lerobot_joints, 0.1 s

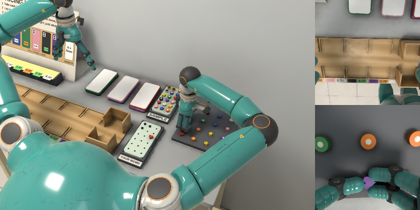R joints 129 65 -81 104 -78 88 68, 521 -132 11, 0 -1 -100, -100 -1 0, 4, tips 0 -13 129, 12 10 131, -12 7 130. L joints 159 88 -81 104 -55 115 -33, 427 266 245, 0 0 -100, 0 -100 0, 126, tips 0 75 145, 12 -74 147, -12 -74 147. Torso joints 258. Base. Camera -287 -416 928, 65 33 -69, 45 -89 0
{"right_j1.pos": 128.7, "right_j2.pos": 64.5, "right_j3.pos": -81.2, "right_j4.pos": 104.3, "right_j5.pos": -78.5, "right_j6.pos": 88.4, "right_j7.pos": 67.6, "right_grip.pos": 3, "right_thumb_x.pos": 0.0, "right_thumb_y.pos": -12.8, "right_thumb_z.pos": 129.3, "right_index_x.pos": 11.5, "right_index_y.pos": 9.7, "right_index_z.pos": 130.7, "right_middle_x.pos": -11.5, "right_middle_y.pos": 7.2, "right_middle_z.pos": 130.4, "left_j1.pos": 158.7, "left_j2.pos": 87.6, "left_j3.pos": -81.0, "left_j4.pos": 103.6, "left_j5.pos": -55.3, "left_j6.pos": 114.9, "left_j7.pos": -32.6, "left_grip.pos": 100, "left_thumb_x.pos": 0.0, "left_thumb_y.pos": 75.1, "left_thumb_z.pos": 145.4, "left_index_x.pos": 11.5, "left_index_y.pos": -74.1, "left_index_z.pos": 146.5, "left_middle_x.pos": -11.5, "left_middle_y.pos": -74.1, "left_middle_z.pos": 146.5, "t1.pos": 258.2, "forward.pos": 0.0, "left.pos": 0.0, "turn_left.pos": 0.0}

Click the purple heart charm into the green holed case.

{"right_j1.pos": 129.5, "right_j2.pos": 64.7, "right_j3.pos": -80.7, "right_j4.pos": 104.0, "right_j5.pos": -77.7, "right_j6.pos": 89.3, "right_j7.pos": 67.5, "right_grip.pos": 0, "right_thumb_x.pos": 0.0, "right_thumb_y.pos": -8.6, "right_thumb_z.pos": 127.4, "right_index_x.pos": 11.5, "right_index_y.pos": 6.8, "right_index_z.pos": 128.8, "right_middle_x.pos": -11.5, "right_middle_y.pos": 7.7, "right_middle_z.pos": 129.5, "left_j1.pos": 158.7, "left_j2.pos": 87.6, "left_j3.pos": -81.0, "left_j4.pos": 103.6, "left_j5.pos": -55.3, "left_j6.pos": 114.9, "left_j7.pos": -32.6, "left_grip.pos": 100, "left_thumb_x.pos": 0.0, "left_thumb_y.pos": 75.1, "left_thumb_z.pos": 145.4, "left_index_x.pos": 11.5, "left_index_y.pos": -74.1, "left_index_z.pos": 146.5, "left_middle_x.pos": -11.5, "left_middle_y.pos": -74.1, "left_middle_z.pos": 146.5, "t1.pos": 258.2, "forward.pos": -0.2, "left.pos": 0.0, "turn_left.pos": 0.0}
